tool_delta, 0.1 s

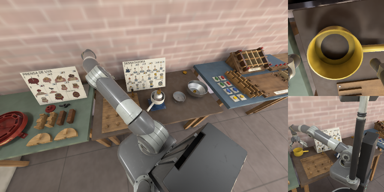R -427 698 698, 2 100 0, 100 -2 2, 131, tips 0 -79 176, 30 125 157, 0 76 179, -30 125 157. Base. Camera 792, 0 80 59, 100 0 0

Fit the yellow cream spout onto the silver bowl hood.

R498500513500500500501t500500500i500500500m500500500r500500500 B500500500
